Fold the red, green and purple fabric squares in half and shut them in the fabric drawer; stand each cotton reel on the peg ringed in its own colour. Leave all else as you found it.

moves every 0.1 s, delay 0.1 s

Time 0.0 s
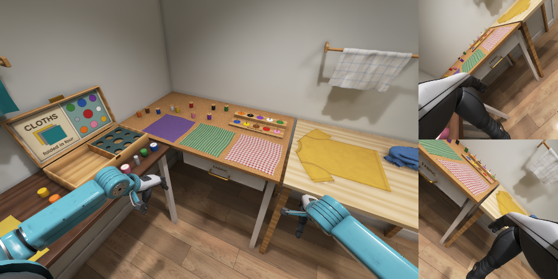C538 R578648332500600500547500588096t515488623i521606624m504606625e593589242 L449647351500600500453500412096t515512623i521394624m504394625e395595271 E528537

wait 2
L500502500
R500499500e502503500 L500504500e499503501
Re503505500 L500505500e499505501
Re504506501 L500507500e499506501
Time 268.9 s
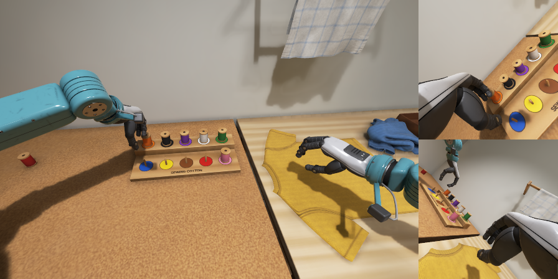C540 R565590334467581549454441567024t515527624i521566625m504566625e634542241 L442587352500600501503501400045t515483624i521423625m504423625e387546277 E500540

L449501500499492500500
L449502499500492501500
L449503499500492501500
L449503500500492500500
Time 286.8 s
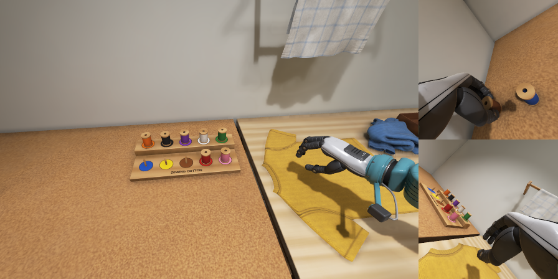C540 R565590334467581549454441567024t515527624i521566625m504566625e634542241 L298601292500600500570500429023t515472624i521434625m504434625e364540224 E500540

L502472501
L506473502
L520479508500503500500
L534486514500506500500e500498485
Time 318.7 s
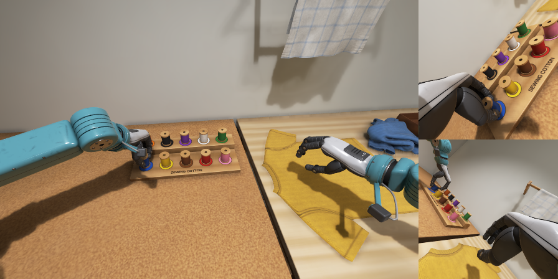C540 R565590334467581549454441567024t515527624i521566625m504566625e634542241 L450602346499600503488502401022t516472624i521436626m504434625e389558276 E500540

hold
hold
L501501500499501500500t501490498i500507498m500503499
Lt500497499i500502499m500501499
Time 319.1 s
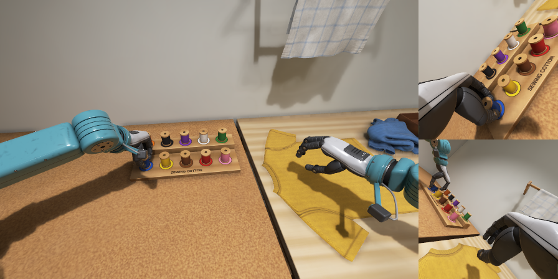C540 R565590334467581549454441567024t515527624i521566625m504566625e634542241 L450603346499600502488502401022t516472624i521436626m504434625e389558276 E500540

L500501500500500500500t500501500i500499500m500499500
Lt500501500i500499500m500499500
Lt500502500i500498500m500498500
Lt500502500i500498500m500497500
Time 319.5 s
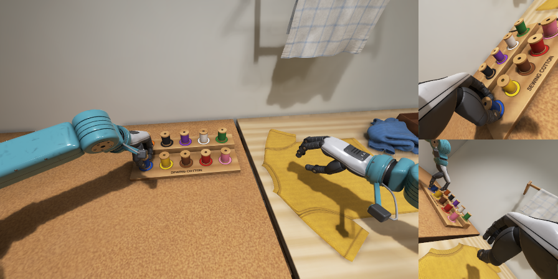C540 R565590334467581549454441567024t515527624i521566625m504566625e634542241 L450603346499600502488502401025t516474625i522435626m504433625e389558276 E500540

Lt500506500i500493500m500494500
Lt500509500i500489500m500490500
Lm500493500
hold
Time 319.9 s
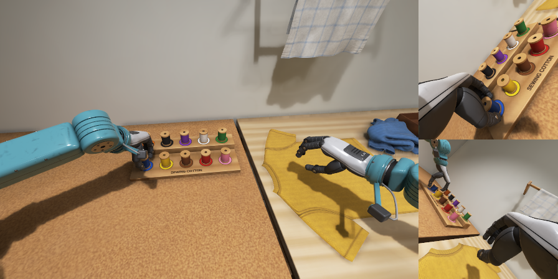C540 R565590334467581549454441567024t515527624i521566625m504566625e634542241 L450603346499600502488502401043t515482625i522425626m504424625e389558276 E500540

hold
hold
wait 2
L500495500
L500490500
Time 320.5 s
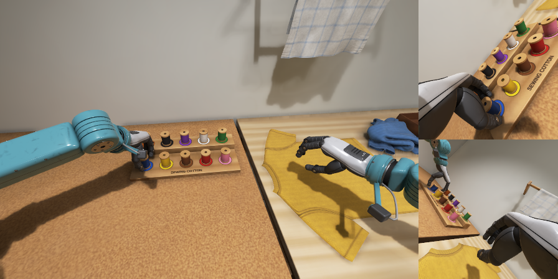C540 R565590334467581549454441567024t515527624i521566625m504566625e634542241 L450603346499600502488502401045t515483624i522423626m504423625e389558276 E500540

L500484500499500500500
L500480500
L500478500499500499500
L500479500
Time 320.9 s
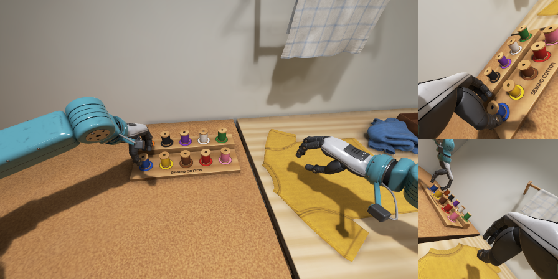C540 R565590334467581549454441567024t515527624i521566625m504566625e634542241 L450595346499600501488501401045t515483624i522423626m504423625e389555277 E500540

L500478500
L500479500499500500500e500488503
L500482500
L500488500
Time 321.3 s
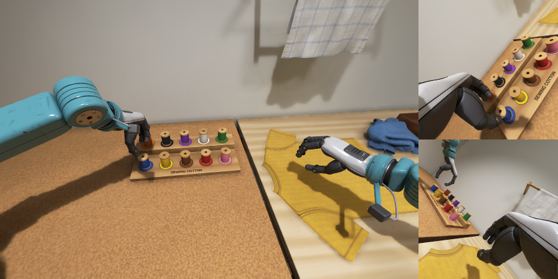C540 R565590334467581549454441567024t515527624i521566625m504566625e634542241 L450586346500600500488500401045t515483624i522423626m504423625e389550278 E500540

L500494500
hold
L500499500
hold
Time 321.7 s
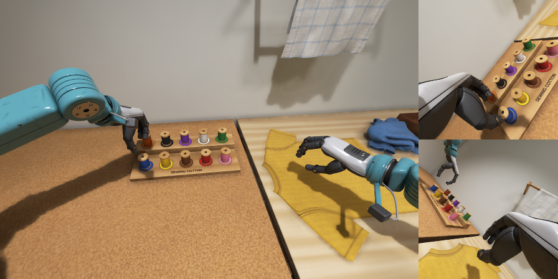C540 R565589334467581549454441567024t515527624i521566625m504566625e634542241 L450584346500600500488500401045t515483624i522423626m504423625e389550278 E500540

L500500500500500499500
hold
R500499500t500494500i500506500m500506500 L498499497t500505500i499496500m500495500
R501497499t500489500i500511500m500511500 L495497492501499500500t500510500i499490500m500490500
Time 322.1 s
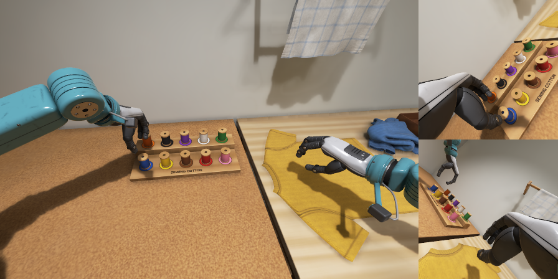C540 R565589334467581549454441567026t515526624i521567625m504567625e634542241 L450584346500600500488500401047t515484624i521422626m504422625e389550278 E500540

R502495497t500484500i500516500m500516500 L490494484501498500500t500515500i500485500m500485500
R502493496t500482500i500517500m500517500 L486492476502498500500t500513500i500487500m500487500
R502491495i500513500m500513500 L484490472502498500500
R502490495i500507500 L483489471502497500500
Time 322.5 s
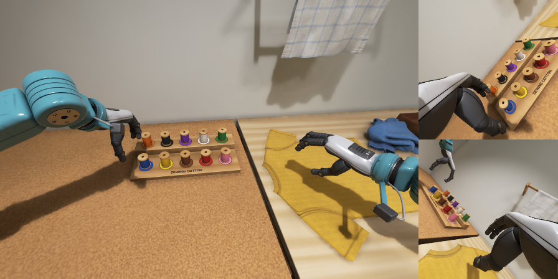C540 R566586332467581549454441567065t515507624i521587626m504587626e634540238 L444581337500600503491503401078t515499625i521407626m504407625e382549271 E500540

R503490496 L483490471502497500500
R503491496 L484490472502497500500
R503491496 L483490472501497500500
R503491496 L483490472501498500500
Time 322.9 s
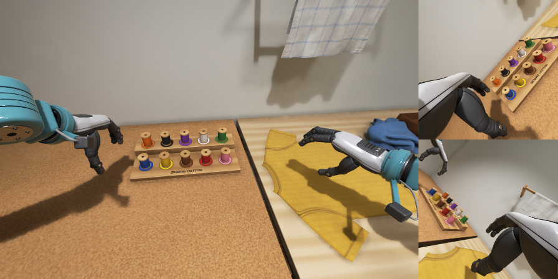C540 R567582330467581549454441567070t515505624i521589626m504589625e635538235 L437576325500600507495507400080t515501625i521406626m504406625e374546260 E500540

R502492496e501504492 L485491475501498500500
R502494496 L489493480501498500500
R501496498 L493496488
L497497495
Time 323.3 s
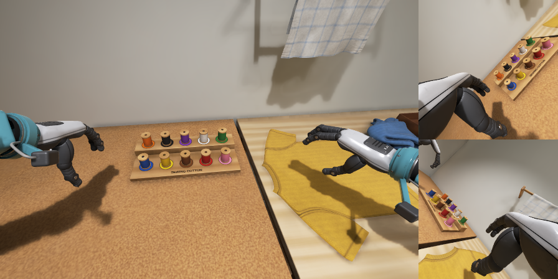C540 R567580329467581549454441567070t515505624i521589626m504590625e635540232 L432573316500600509498509400080t515501625i521406626m504406625e369544251 E500540

L499500498500500500500
hold
L500500501
hold
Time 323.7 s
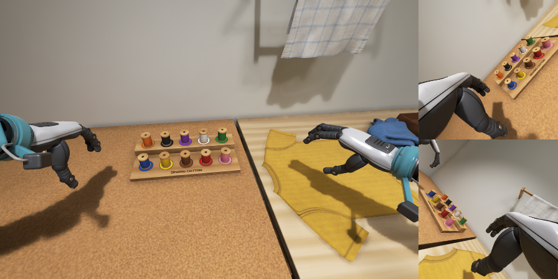C540 R568580329467581549454441567070t515505624i521589626m504590625e635540232 L432573316500600509498509400080t515501625i521406626m504406625e369543250 E500540

hold
R500500499
hold
hold
hold
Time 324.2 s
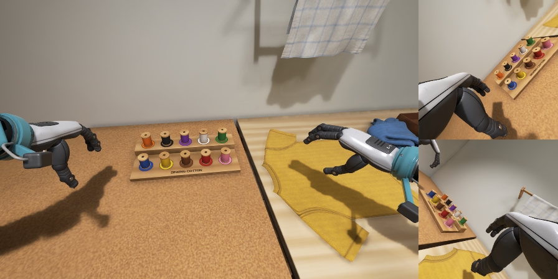C540 R568580329467581549454441567070t515505624i521589626m504590625e635540232 L432573316500600509498509400080t515501625i521406626m504406625e369543251 E500540

B497500500
B490500500
B481500500
B471500500
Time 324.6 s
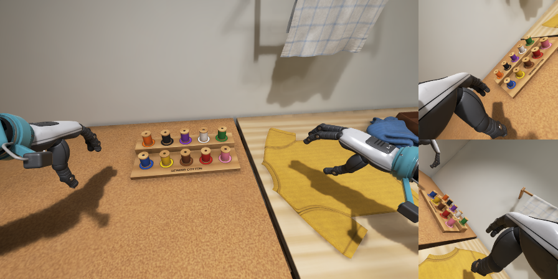C540 R568580329467581548454442567070t515505624i521589626m504590625e635540232 L432573316500600508498508400080t515501625i521406626m504406625e369543250 E500540

B462500500
B454500500
B447501500
B441501500
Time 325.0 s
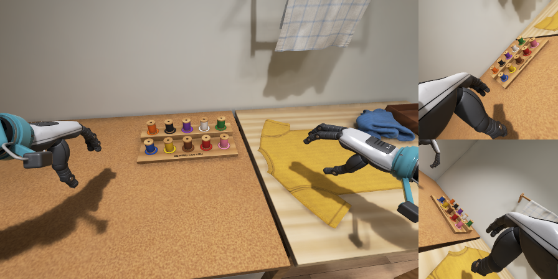C540 R568580329467581549454441567070t515505624i521589626m504590625e635540232 L432573316500600508498508400080t515501625i521406626m504406625e369543250 E500540

B437500500
B435500500
B434500500
B434500501
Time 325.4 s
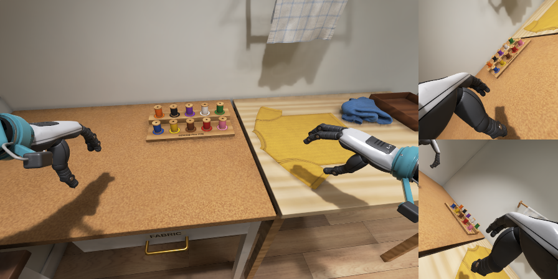C540 R568580329467581549454441567070t515505624i521589626m504590625e635540232 L432573316500600509498509400080t515501625i521406626m504406625e369543250 E500540

B436500501
B440501500
B445501500
B451500500
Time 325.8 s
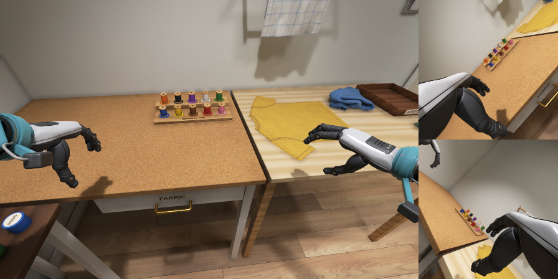C540 R568580329467581549454441567070t515505624i521589626m504590625e635540232 L432573316500600509498509400080t515501625i521406626m504406625e369544251 E500540

B458500500
B466500500
B476500500
B486500500
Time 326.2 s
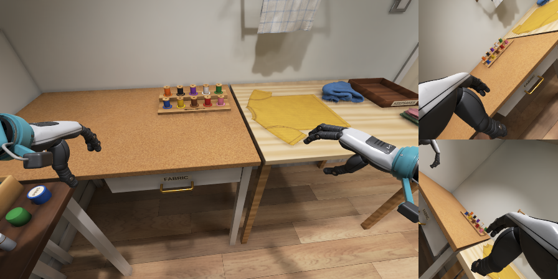C540 R568579329467581549454441567070t515505624i521589626m504590625e635540232 L432573316500600509498509400080t515501625i521406626m504406625e369544251 E500540

B495500500
hold
hold
hold
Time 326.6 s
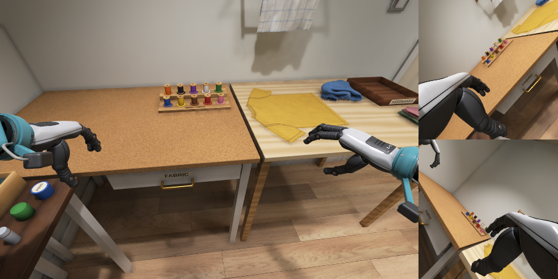C540 R568580329467581549454441567070t515505624i521589626m504590625e635540232 L432573316500600509498509400080t515501625i521406626m504406625e369543250 E500540

hold
hold
hold
hold
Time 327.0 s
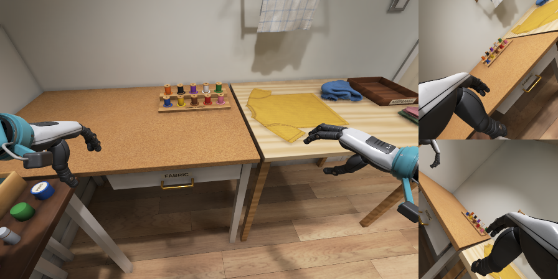C540 R568580329467581549454441567070t515505624i521589626m504590625e635540232 L432573316500600509498509400080t515501625i521406626m504406625e369543250 E500540

hold
hold
hold
hold
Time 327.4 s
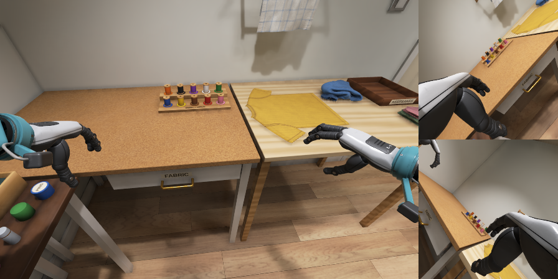C540 R568580329467581549454441567070t515505624i521589626m504590625e635540232 L432573316500600509498509400080t515501625i521406626m504406625e369543251 E500540

done
